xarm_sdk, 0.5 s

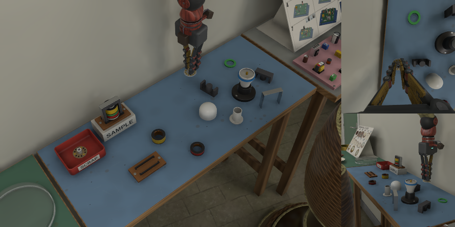R 652 105 67, 3 -4 -100, -99 -11 -3, 12. Camera 2 758 927, 49 -41 -77, -68 -74 -3
arm.set_servo_cartesian([651.7, 104.9, 67.2, -178.4, -2.6, -83.8])
arm.set_gripper_position(76)

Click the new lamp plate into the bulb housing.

arm.set_servo_cartesian([613.3, 85.1, 119.6, -178.6, -11.9, -64.5])
arm.set_gripper_position(3)
